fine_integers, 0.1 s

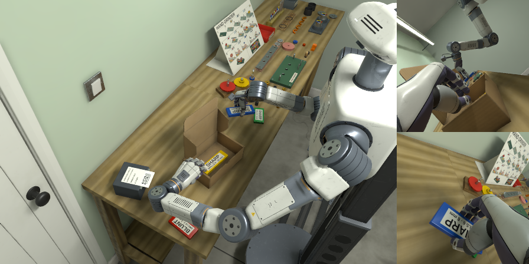R 438 -297 112, 0 0 -100, 58 -81 0, 46, tips 16 16 124, 21 78 125, 4 78 125, -12 77 122, -28 74 109. L 480 98 105, -20 -75 -63, 33 56 -76, 3, tips 15 -38 124, 21 -55 126, 4 -56 125, -12 -56 122, -28 -59 109. Base. Camera 241 815 1136, 23 -64 -73, -93 -36 2
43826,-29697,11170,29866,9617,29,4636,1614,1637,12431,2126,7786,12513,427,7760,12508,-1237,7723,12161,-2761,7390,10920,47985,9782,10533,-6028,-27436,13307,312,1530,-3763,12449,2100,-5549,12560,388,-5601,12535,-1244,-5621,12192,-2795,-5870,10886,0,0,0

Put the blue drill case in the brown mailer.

39656,-24932,11770,29072,11804,33,3133,1619,4199,11817,2088,6305,12249,456,6884,12303,-1200,7309,12102,-2755,7375,10920,47960,9800,10530,-6030,-27441,13301,354,1542,-3738,12457,2100,-5569,12566,389,-5620,12544,-1246,-5614,12194,-2784,-5880,10917,8,0,0
